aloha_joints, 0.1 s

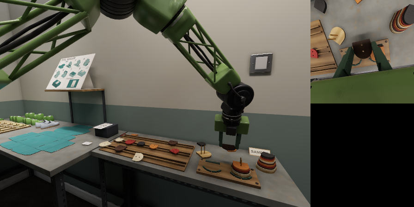R joints 15 49 83 24 37 -63, 1024 -198 93, 29 18 -94, 50 -86 -1, 49. Torso joints 592. Base. Camera 460 -479 357, 56 81 -14, 82 -57 -2
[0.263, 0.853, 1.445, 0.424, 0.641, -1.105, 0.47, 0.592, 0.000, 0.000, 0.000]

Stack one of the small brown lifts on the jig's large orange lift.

[0.308, 0.850, 1.437, 0.419, 0.655, -1.136, 0.39, 0.592, 0.000, 0.000, 0.000]
